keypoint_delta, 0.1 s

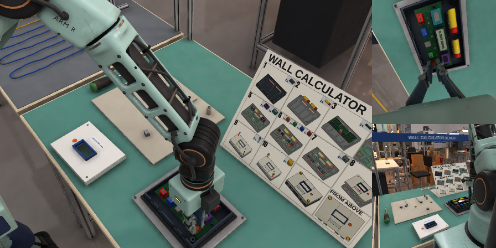R 19 735 384, 0 100 0, 76 0 65, 11. Base. Camera 790, 0 73 68, 100 0 0

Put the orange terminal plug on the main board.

R500505500508500507492500493 B500500500
